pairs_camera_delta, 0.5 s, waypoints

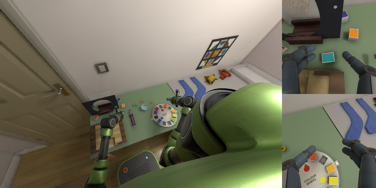R 290 38 818, 21 -10 97, 98 -4 -22, 60, tips 0 -39 145, 12 38 147, -12 38 147. L -220 168 845, -33 -6 94, 94 -10 33, 60, tips 0 40 146, 12 -37 146, -12 -38 146. Base. Camera 1610, 0 -61 -79

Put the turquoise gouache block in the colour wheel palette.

R: position x=+0 y=+0 z=+0 grip=-1 thumb thumb_x=+0 thumb_y=+0 thumb_z=+0 index index_x=+0 index_y=+0 index_z=+0 middle middle_x=+0 middle_y=+0 middle_z=+0 | L: position x=-5 y=+10 z=+11 rotation rx=+0.1 ry=-0.5 rz=-0.5 grip=-16 thumb thumb_x=+0 thumb_y=-10 thumb_z=+0 index index_x=+0 index_y=+10 index_z=+0 middle middle_x=+0 middle_y=+10 middle_z=+0 | base forward=+0 left=+0 turn_left=+0.0
